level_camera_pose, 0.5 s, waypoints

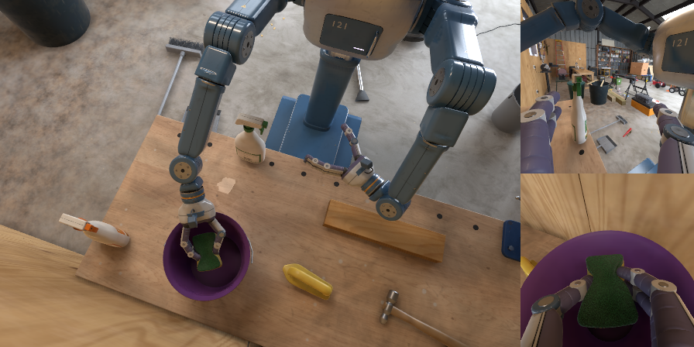R -145 863 97, 16 58 -80, -98 0 -19, 33, tips 0 -26 146, 12 22 147, -12 25 148. L 191 805 383, -68 0 73, 73 0 68, 126, tips 0 75 145, 12 -74 147, -12 -74 147. Camera 1059, 0 94 34, 100 0 0
R464716274516558420402500481033t500500500i500500500m500500500 L548701346432500573573500568126t500500500i500500500m500500500

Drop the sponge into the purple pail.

R464716274516558420402500481072t500472505i500531504m500528504 Li500501500m500501500
